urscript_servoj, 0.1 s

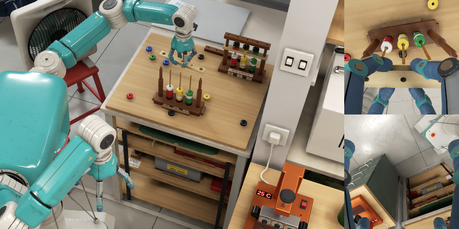R joints 147 78 -95 93 135 -115 -40, 349 -296 1198, 0 0 -100, 0 100 0, 126, tips 0 -73 123, 72 0 123, 0 72 123, -72 0 123. L joints 97 72 -70 75 -78 105 44, 530 399 1000, 0 1 -100, 95 31 0, 31, tips 0 23 122, 23 0 123, 0 -21 123, -22 0 122. Torso joints 314. Base. Camera 543 -1028 2349, -2 65 -76, 100 6 3
servoj([2.5600, 1.3670, -1.6606, 1.6199, 2.3534, -2.0088, -0.6967]) # right
rq_move(0) # right
set_thumb([0.000, -0.073, 0.123]) # right
set_index([0.072, 0.000, 0.123]) # right
set_middle([0.000, 0.072, 0.123]) # right
set_ring([-0.072, 0.000, 0.123]) # right
servoj([1.6933, 1.2588, -1.2177, 1.3121, -1.3684, 1.8286, 0.7697]) # left
rq_move(192) # left
set_thumb([0.000, 0.023, 0.122]) # left
set_index([0.023, 0.000, 0.123]) # left
set_middle([0.000, -0.021, 0.123]) # left
set_ring([-0.022, 0.000, 0.122]) # left
set_torso([0.314])
set_base([0.000, 0.000, 0.0000])

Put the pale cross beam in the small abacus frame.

servoj([1.6928, 1.2527, -1.2199, 1.3456, -1.3596, 1.8187, 0.9223]) # left
rq_move(222) # left
set_thumb([0.000, 0.008, 0.116]) # left
set_index([0.001, 0.001, 0.112]) # left
set_middle([0.002, 0.001, 0.113]) # left
set_ring([-0.002, 0.001, 0.112]) # left
